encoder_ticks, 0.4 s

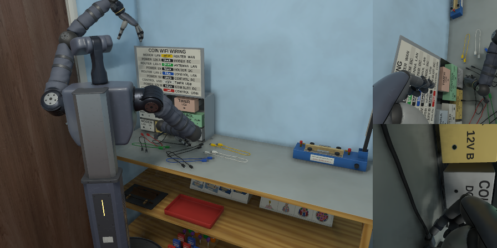R joints 27 38 -50 92 -9 -97 44, 506 -387 773, -25 -65 -72, 93 -36 0, 6, tips 15 32 124, 15 61 126, 7 43 74, -10 40 66, -21 39 60. L joints 143 -4 -85 42 -47 97 156, 423 -93 1450, 15 16 -97, -13 98 15, 96, tips 15 12 123, 21 -106 124, 4 -106 125, -13 -107 122, -28 -104 102. Torso joints 701. Base. Camera -1350 -373 1599, 94 -1 -35, -2 -100 -3
2361,2479,1478,3096,1949,942,2546,6,15,32,124,15,61,126,7,43,74,-10,40,66,-21,39,60,3672,2008,1082,2524,1516,3146,3825,96,15,12,123,21,-106,124,4,-106,125,-13,-107,122,-28,-104,102,701,0,0,2048

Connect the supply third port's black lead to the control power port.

2360,2480,1480,3097,1952,945,2546,0,15,38,124,17,51,125,7,43,74,-10,40,66,-22,39,59,3672,2007,1082,2523,1516,3146,3824,96,15,12,123,21,-106,124,4,-106,125,-13,-107,122,-28,-104,102,701,0,0,2048
